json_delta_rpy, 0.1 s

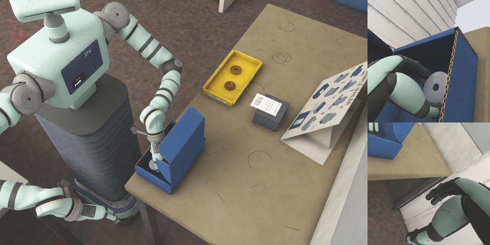R 431 -372 1042, 7 3 -100, 88 48 7, 62, tips 13 2 105, 18 76 106, 4 77 105. L 433 -75 933, -1 1 -100, -72 69 2, 43, tips 13 -11 104, 19 -68 105, 3 -65 104. Base. Camera 816 -519 2063, -29 48 -83, 85 52 0

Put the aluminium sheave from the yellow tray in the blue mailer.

{"left": {"position": {"x": -0.3, "y": 0.2, "z": -5.1}, "grip": 0.35, "thumb": {"thumb_x": -0.6, "thumb_y": 6.4, "thumb_z": 1.2}, "index": {"index_x": 0.0, "index_y": -5.6, "index_z": 1.0}}}
